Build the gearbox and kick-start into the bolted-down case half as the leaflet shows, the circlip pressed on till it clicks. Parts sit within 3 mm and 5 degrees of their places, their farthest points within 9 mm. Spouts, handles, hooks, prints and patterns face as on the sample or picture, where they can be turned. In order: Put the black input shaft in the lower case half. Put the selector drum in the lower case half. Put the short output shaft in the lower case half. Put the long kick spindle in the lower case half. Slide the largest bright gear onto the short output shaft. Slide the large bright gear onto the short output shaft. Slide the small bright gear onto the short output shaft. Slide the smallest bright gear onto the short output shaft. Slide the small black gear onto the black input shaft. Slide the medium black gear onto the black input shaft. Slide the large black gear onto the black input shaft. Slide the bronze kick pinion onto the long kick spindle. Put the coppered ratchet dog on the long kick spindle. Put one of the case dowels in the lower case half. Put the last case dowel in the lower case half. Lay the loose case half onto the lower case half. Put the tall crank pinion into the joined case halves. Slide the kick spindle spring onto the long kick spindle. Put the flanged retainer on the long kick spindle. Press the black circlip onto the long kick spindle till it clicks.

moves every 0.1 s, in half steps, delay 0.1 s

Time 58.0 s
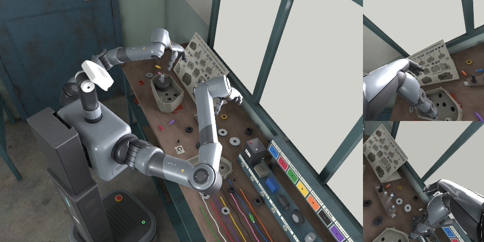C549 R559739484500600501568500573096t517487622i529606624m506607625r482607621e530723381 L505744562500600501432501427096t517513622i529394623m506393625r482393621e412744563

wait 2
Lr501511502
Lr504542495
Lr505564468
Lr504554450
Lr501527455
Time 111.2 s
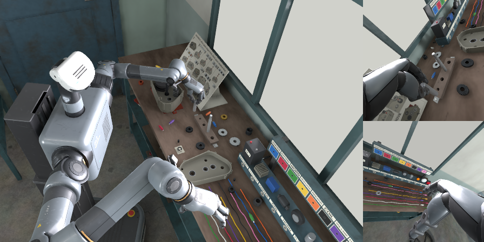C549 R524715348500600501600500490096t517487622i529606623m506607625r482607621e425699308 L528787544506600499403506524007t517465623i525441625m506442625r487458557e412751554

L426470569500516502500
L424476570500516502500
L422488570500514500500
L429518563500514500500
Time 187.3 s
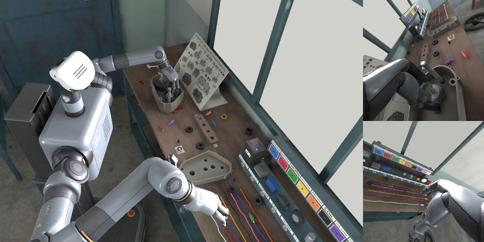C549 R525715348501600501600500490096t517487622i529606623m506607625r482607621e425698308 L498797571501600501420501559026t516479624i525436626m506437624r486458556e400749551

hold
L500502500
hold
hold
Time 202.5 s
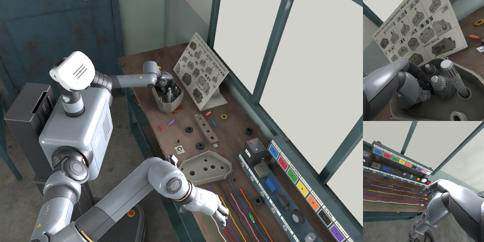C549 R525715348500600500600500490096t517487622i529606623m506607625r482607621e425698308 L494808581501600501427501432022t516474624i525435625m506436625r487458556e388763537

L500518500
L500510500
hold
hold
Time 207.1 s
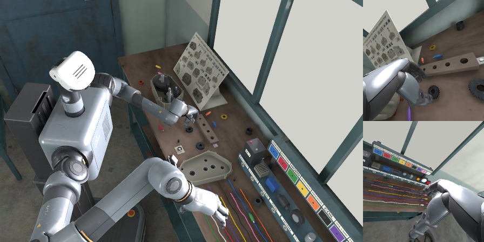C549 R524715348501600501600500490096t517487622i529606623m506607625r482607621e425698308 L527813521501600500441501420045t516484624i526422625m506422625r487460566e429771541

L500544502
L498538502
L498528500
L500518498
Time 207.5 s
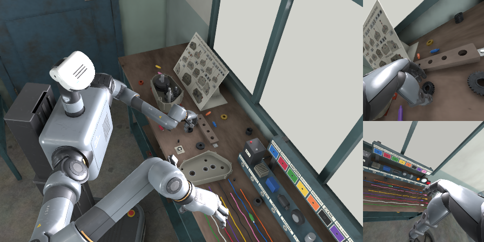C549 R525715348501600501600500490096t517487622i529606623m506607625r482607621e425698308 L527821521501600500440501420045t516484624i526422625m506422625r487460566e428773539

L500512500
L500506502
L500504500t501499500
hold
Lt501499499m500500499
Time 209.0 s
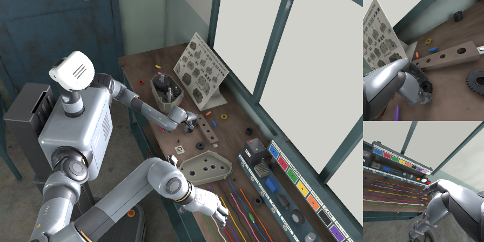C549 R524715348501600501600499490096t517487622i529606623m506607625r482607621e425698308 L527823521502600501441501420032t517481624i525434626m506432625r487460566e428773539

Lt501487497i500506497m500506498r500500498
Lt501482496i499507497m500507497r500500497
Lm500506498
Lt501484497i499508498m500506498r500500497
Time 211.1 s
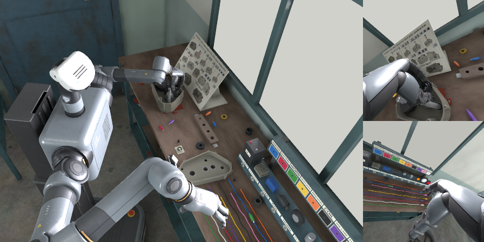C549 R525715348500600501600500490096t517487622i529606623m506607625r482607621e425699308 L505777562501600500431501428029t516479624i525434625m506433625r486457556e398755547

L457518580502506500500
L466524565502504500500
L474522548500504500500
L482516532
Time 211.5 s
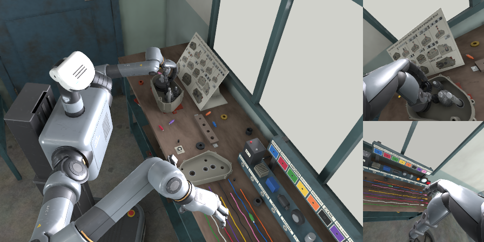C549 R524715348501600501600500490096t517487622i529606623m506607625r482607621e425699308 L496781578501600500428501431029t516479624i525434625m506433625r486457556e390755544

L490510519502500500500
L495504509502500500500
hold
L500500500
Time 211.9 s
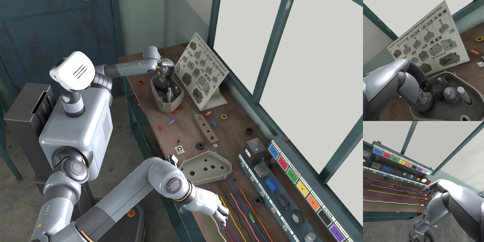C549 R525715348501600501600500490096t517487622i529606623m506607625r482607621e425699308 L494783582501600501427502432029t516479624i525434625m506433625r486457556e389755543

hold
hold
Lt503485497
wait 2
L500514498
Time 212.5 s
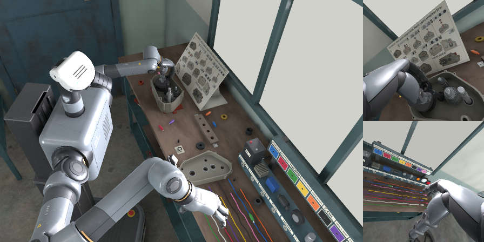C549 R525715348501600501600500490096t517487622i529606623m506607625r482607621e425699308 L494783581501600501427502432029t517480624i525434625m506433625r486457556e389755543

L500528498
L498534498
L498532500
L500526500
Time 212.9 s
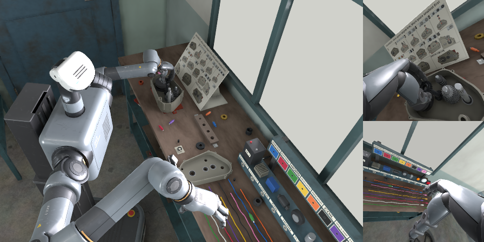C549 R525715348500600501600500490096t517487622i529606623m506607625r482607621e425699308 L494790581501600501427501431029t517480624i525434625m506433625r486457556e389757541

L500514500
L500510498
L500508498
L500504500
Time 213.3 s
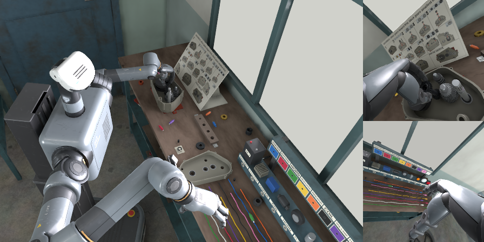C549 R525715348500600501600500490096t517487622i529606623m506607625r482607621e425699308 L494793581501600501427502431029t517480624i525434625m506433625r486457556e389758540

hold
hold
L500514500
L500530500
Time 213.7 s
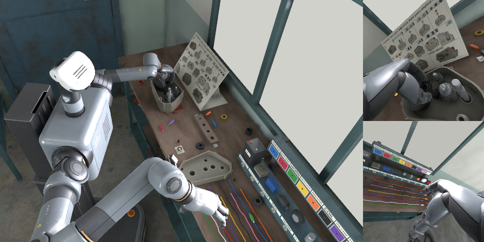C549 R525715348501600501600500490096t517487622i529606623m506607625r482607621e425699308 L494794581501600501427502432029t517480624i525434625m506433625r486457556e389759540

L500542500e499506494
L500548500
L498544500t500485497
L500534498
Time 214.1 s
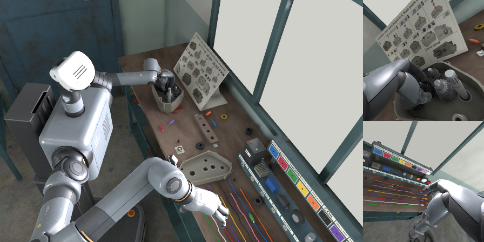C549 R525715348501600500600500490096t517487622i529606623m506607625r482607621e425699308 L494804581501600501427501431029t517480624i525434625m506433625r486457556e389761538

L500524500
L500518500
hold
hold
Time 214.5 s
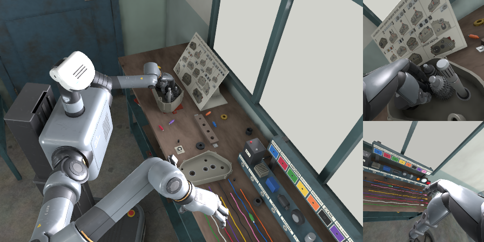C549 R525715348500600501600500490096t517487622i529606623m506607625r482607621e425699308 L494808581501600501427502432029t516479624i525434625m506433625r486457556e389762537

hold
Lt501492499i500504499m500504499
L500500500t501500500i500501500m500501500
Lt500501500i500499500m500499500
Lt500501500i500498500m500498500
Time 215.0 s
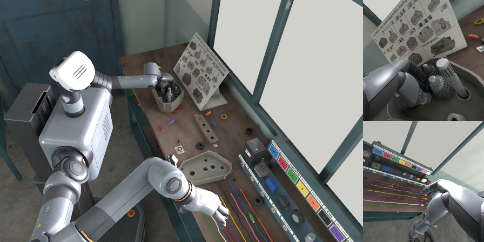C549 R525715348501600501600500490096t517487622i529606623m506607625r482607621e425699308 L495808581501600501427502432032t516481624i525434625m506432625r486457556e389762537

Lt500501500i500497500m500497500
Lt500502500i500497500m500497500
Lt500504500i500497500m500497500
Lt500502500i500496500m500496500r500501502
Lt501499500i500495500r500501505
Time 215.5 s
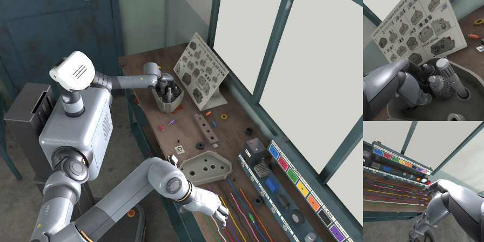C549 R525715348501600501600500490096t517487622i529606623m506607625r482607621e425699308 L494808581501600501427502432038t516484624i526430625m506428625r486457556e389762537

Lt501497500r500501505
L500496500t501499500i500496500m500497500r500501505
L500478498t500505500i501493500m500493500r500501505
L500454498t500505500r500501505
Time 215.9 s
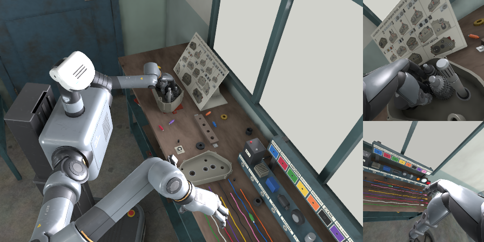C549 R525715348500600501600500490096t517487622i529606623m506607625r482607621e425699308 L494807581501600501427501431041t517483624i526425625m506425625r487459562e389762538

L501428494
L506408485
L516406470498496502500r500500501e516476528
L527414454498494502500e528480531
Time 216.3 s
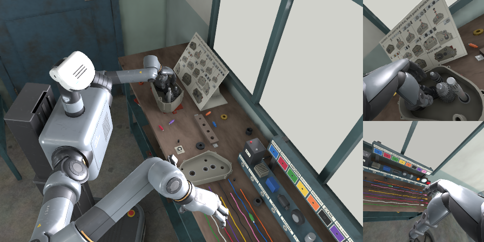C549 R524715348501600500600500490096t517487622i529606623m506607625r482607621e425699308 L495790579501600501428502431051t516487624i527419625m506419625r487460566e390757542

L535428439500492500500e538488528
L539448427500492500500
L543482420500492500500
L544512416500490500500
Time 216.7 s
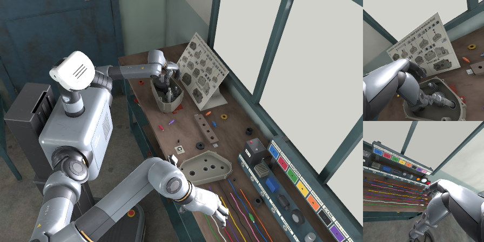C549 R525715348501600500600500490096t517487622i529606623m506607625r482607621e425698308 L503776564501600501432501427052t516487624i527419625m506419625r487460567e400756547

L544532414500490500500
L546540414500490500500e562504515
L546542416498490500500e568506512
L544542418498492500500
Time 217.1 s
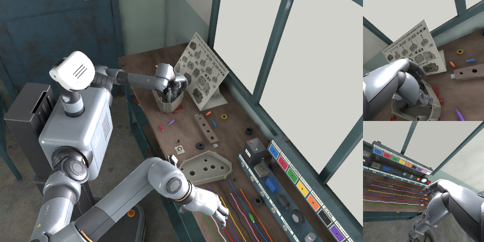C549 R524715348501600500600499490096t517487622i529606623m506607625r482607621e425698308 L513783545501600502438502422052t516487624i527419625m506419625r487460567e413757550

L542542416498492500500
L544540414500490500500
L544542416500490500500
L544542416498492500500
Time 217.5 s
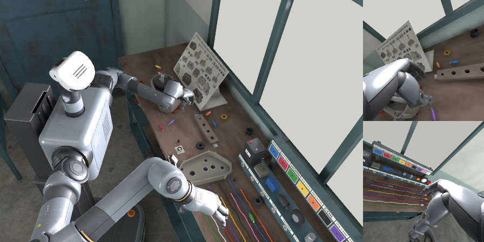C549 R524715348501600500600499490096t517487622i529606623m506607625r482607621e425698308 L523792527501600502444502417052t516487624i527419625m506419625r487460567e432764547

L542542416498492500500
L544542414498490500500
L543540418500492500500e570530445
L539538423500492500500e562522446
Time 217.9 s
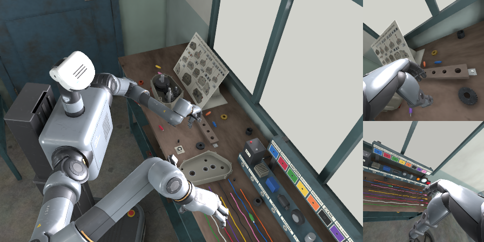C549 R524715348501600500600499490096t517487622i529606623m506607625r482607621e425698308 L533802508500600501450501413052t516487624i527419625m506419625r487460567e448772535

L533532436500492498500e547518452
L526524450
L516516468498498500500
L510508481498498500500
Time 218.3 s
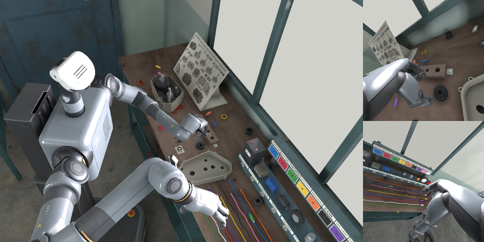C549 R525715348500600500600500490096t517487622i529606623m506607625r482607621e425698308 L540808495501600502454502411052t516487624i527419625m506419625r487460567e457775526

L503504492
hold
hold
hold
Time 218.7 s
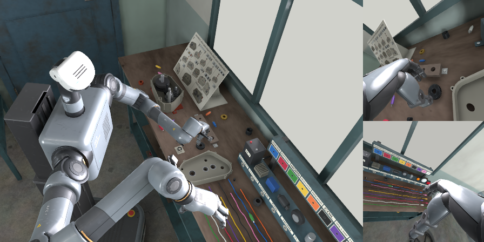C549 R525715348501600501600500490096t517487622i529606623m506607625r482607621e425698308 L541809493501600501455501411052t516487624i527419625m506419625r487460567e457775525

hold
L502520502
L502540504
L500546504
L500544502500498498500
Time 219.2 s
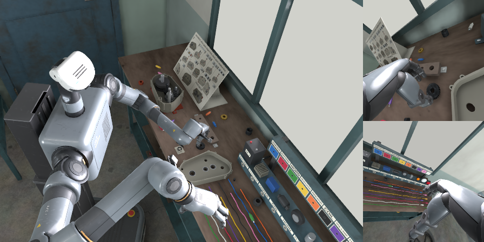C549 R525715348501600501600500490096t517487622i529606623m506607625r482607621e425698308 L541815494500600501455501411052t516487624i527419625m506419625r487460567e456776525

L500536500
L500526500
L500518500
L500514500
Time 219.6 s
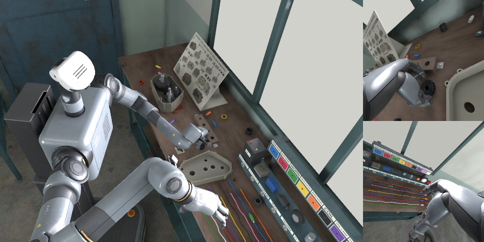C549 R525715348501600501600500490096t517487622i529606623m506607625r482607621e425698308 L541822494501600501456501410052t516487624i527419625m506419625r487460567e455777524

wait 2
Lt501500500
hold
Lt501497500i500503500m500503500
Lt501495500i500505500m500505500
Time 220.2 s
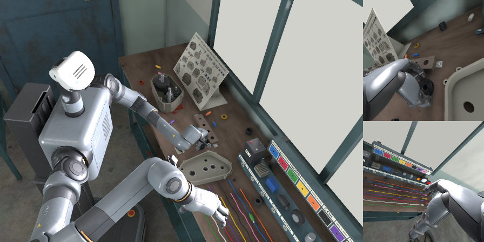C549 R524715348501600501600500490096t517487622i529606623m506607625r482607621e425698308 L541823494501600501456501410052t516488624i527420625m506419625r487460567e455777524

L500506500
Li499506500m500506500
Lt501495500i499506500m500506500
Li499506500m500506500
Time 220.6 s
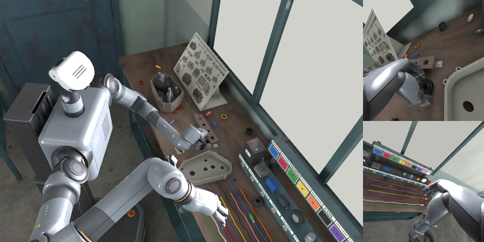C549 R524715348501600501600499490096t517487622i529606623m506607625r482607621e425698308 L541823494501600501455501410043t516486624i526426625m506426625r487460567e455777524

Li499507500m500506500
Lt500495500i499507500m500506500
Lt500499500i499508500m500501500
Lt500496500i500504499m500502499
Lt501490499i500506498m500504498r500500498
Lt501485498i499507498m500506498r500500497
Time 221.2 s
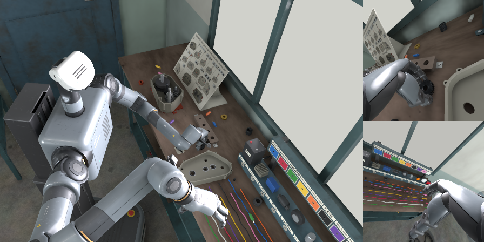C549 R524715348501600501600499490096t517487622i529606623m506607625r482607621e425698308 L541823494502600501456502410038t516485624i526430626m506430625r487460567e455777524

Lt501485498i499507498m500506498
Lt501484498i499509498m500507498r500500497
Lr500500497
L498502502
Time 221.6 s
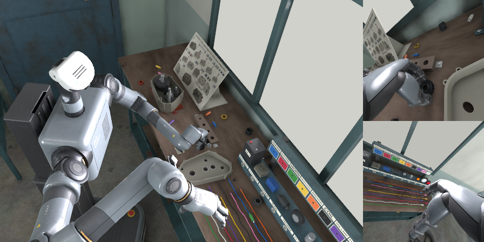C549 R524715348501600501600499490096t517487622i529606623m506607625r482607621e425698308 L541823494502600500456501410036t516484624i526431625m506431624r487460562e455777524

L497484504r500500497
L495460509
L485438528500504500500
L472430552500508500500r500499497
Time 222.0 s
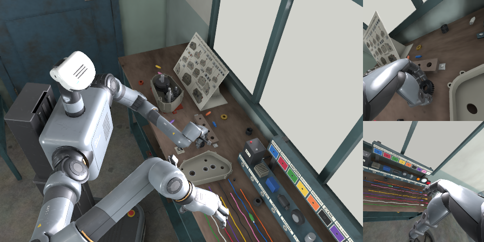C549 R525715348500600501600500490096t517487622i529606623m506607625r482607621e425698308 L540815497501600501455501411036t516484624i525431625m506431625r487460560e453776527

L462436571500508500500
L457446582500508502500e444466567
L456450584500510502500e437460566
L457450580500510500500r500499499e432458557
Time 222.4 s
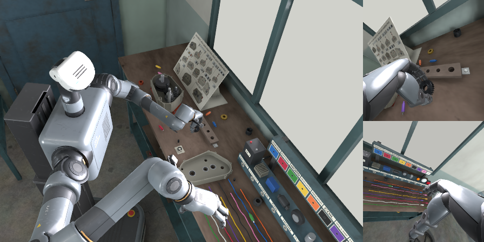C549 R525715348500600501600500490096t517487622i529606623m506607625r482607621e425699308 L531803514501600500448501414036t516484624i525431625m506431625r487459557e441769541

L457450580502510500500
L457450582502510500500
L457450582500508500500
L456450582500508502500
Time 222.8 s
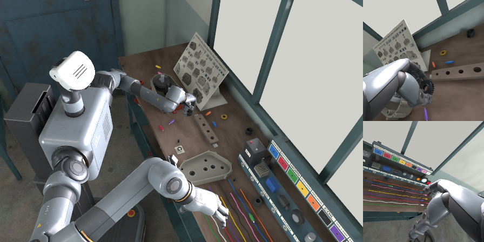C549 R525715348500600501600500490096t517487622i529606623m506607625r482607621e425698308 L521792532501600500442501418036t516484624i525431625m506431625r486458556e424760550

L456452582500508502500
L457452582500510500500
L457450582502510500500
L458452584502508500500
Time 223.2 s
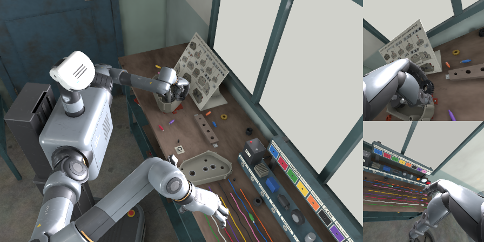C549 R525715348500600501600500490096t517487622i529606623m506607625r482607621e425698308 L511781550501600500436501423036t516484624i525431625m506431625r486458556e408755551

L454464588502508500500
L453480590502510500500e442490485
L454500586500510500500
L457514582500508500500
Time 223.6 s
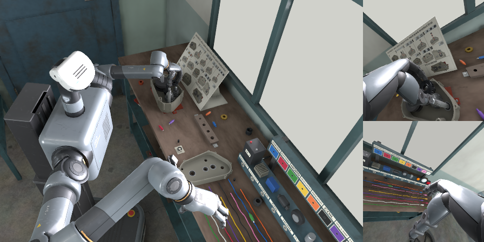C549 R525715348500600501600500490096t517487622i529606623m506607625r482607621e425698308 L501777569501600500430501428036t516484624i525431625m506431625r486458556e396754547

L466520567502506500500
L472520550502506500500
L482514532
L490508519t503484497
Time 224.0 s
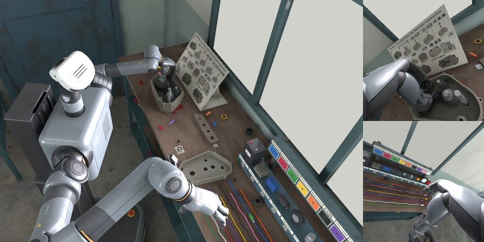C549 R525715348500600501600500490096t517487622i529606623m506607625r482607621e425698308 L495781581501600501427501431036t516484624i525431625m506431625r486458556e390754544

L495502509
L498500502
hold
hold
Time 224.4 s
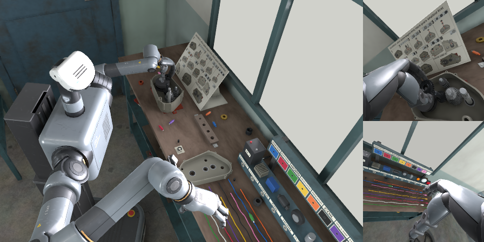C549 R525715348500600501600500490096t517487622i529606623m506607625r482607621e425698308 L494781582501600501428501431036t517484624i526431625m506431625r486458556e390754544

hold
L500516498
L498534498t500485498
L498542498
L498540500
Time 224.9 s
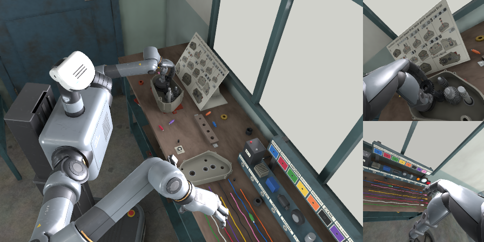C549 R525715348500600501600500490096t517487622i529606623m506607625r482607621e425698308 L494786582501600501427501431036t517484624i526431625m506431625r486458556e389756542

L500528500e498500498
L500516500500502500500e498496500
L498510500
L500508500
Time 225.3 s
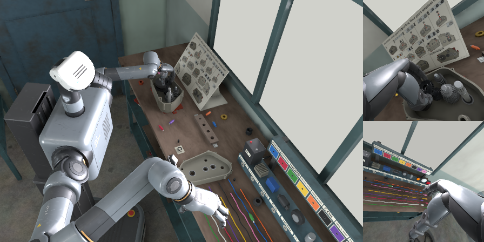C549 R525715348501600501600500490096t517487622i529606623m506607625r482607621e425698308 L494792582501600501427501432036t516484624i526431625m506431625r486458556e388757541

hold
hold
hold
L498512498
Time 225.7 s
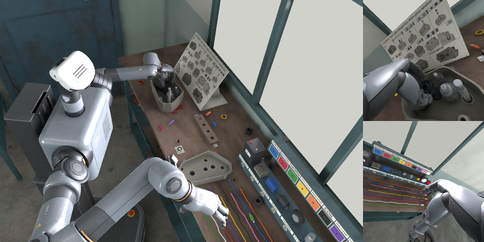C549 R525715348500600500600500490096t517487622i529606623m506607625r482607621e425698308 L494793582501600501427501432036t516484624i526431625m506431625r486458556e389757541

L498528498
L500534500
L500534500
L500532500
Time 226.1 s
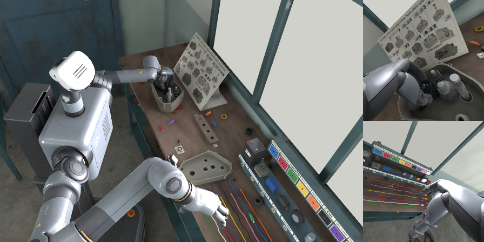C549 R525715348501600501600500490096t517487622i529606623m506607625r482607621e425698308 L494800582501600501427501432036t516484624i526431625m506431625r486458556e388759539

L500526500
L498522500
L500514500
L500506500
